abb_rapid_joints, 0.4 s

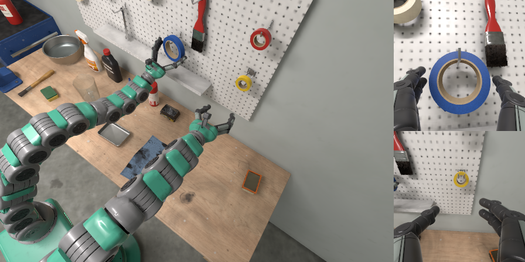R joints -5 5 2 19 28 5 53, 816 -134 504, 96 19 -22, 22 -97 8, 74, tips 0 -46 146, 12 45 147, -12 45 147. L joints 2 12 -2 21 6 -17 82, 930 246 481, 91 8 40, 12 -99 -8, 125, tips 0 72 145, 12 -70 147, -12 -70 147. Camera 415 -352 1105, 41 31 -85, 70 -71 8
T_ROB_R: MoveAbsJ [-4.8,4.7,1.7,19.2,28.1,4.7,52.8], vmax, fine, tool0;
T_ROB_R: g_MoveTo 73.7;
T_ROB_R: Set_thumb [0.0,-46.0,145.7];
T_ROB_R: Set_index [11.5,44.6,146.8];
T_ROB_R: Set_middle [-11.5,44.9,146.6];
T_ROB_L: MoveAbsJ [2.3,11.7,-1.5,20.6,6.2,-17.2,81.7], vmax, fine, tool0;
T_ROB_L: g_MoveTo 125.1;
T_ROB_L: Set_thumb [0.0,71.8,145.2];
T_ROB_L: Set_index [11.5,-70.3,146.9];
T_ROB_L: Set_middle [-11.5,-70.5,147.1];

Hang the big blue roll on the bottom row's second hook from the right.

T_ROB_R: g_MoveTo 73.8;
T_ROB_R: Set_thumb [0.0,-46.5,145.7];
T_ROB_R: Set_index [11.5,44.9,146.9];
T_ROB_L: MoveAbsJ [3.1,10.1,-3.1,22.8,7.9,-18.4,83.4], vmax, fine, tool0;
T_ROB_L: Set_thumb [0.0,72.1,145.2];
T_ROB_L: Set_index [11.5,-69.7,147.0];
T_ROB_L: Set_middle [-11.5,-70.5,146.1];
